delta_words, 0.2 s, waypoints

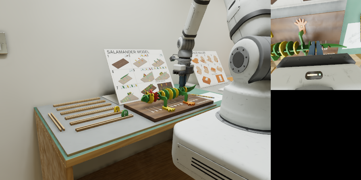R 251 206 912, 0 100 1, 80 -1 60, 4. Base. Camera 293, 1 24 97, 100 -2 0

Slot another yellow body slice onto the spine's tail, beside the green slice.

R right 0 open 15 B500500500
